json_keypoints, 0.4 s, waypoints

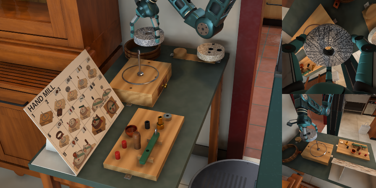R 486 -97 1039, -1 0 -100, -94 -35 1, 127, tips 0 -72 153, 61 35 153, -62 36 153. Base. Camera -81 1331 1785, 33 -75 -57, -93 -36 -6
{"arm": {"points": [487.0, -97.2, 1158.9, 555.1, -71.9, 1038.5, 417.5, -122.7, 1039.3], "thumb": [0.0, -72.5, 153.3], "index": [61.0, 35.2, 153.2], "middle": [-62.2, 35.9, 152.9]}, "base": [0.0, 0.0, 0.000]}

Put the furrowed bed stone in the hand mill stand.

{"arm": {"points": [506.8, -19.6, 1159.1, 568.6, 3.8, 1039.1, 444.7, -42.2, 1039.1], "thumb": [0.0, -13.2, 143.8], "index": [-9.3, -5.8, 126.6], "middle": [9.7, -5.5, 126.5]}}
